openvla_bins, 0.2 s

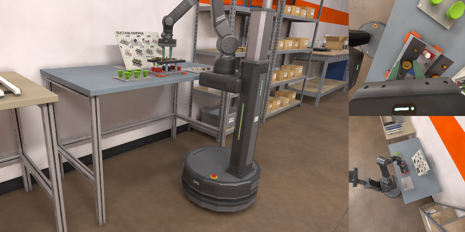R -49 -384 1665, -5 94 33, -98 -11 17, 33. Base. Camera 1153, 5 -94 -33

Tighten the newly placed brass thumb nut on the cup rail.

128 128 128 132 48 100 76 128 128 128
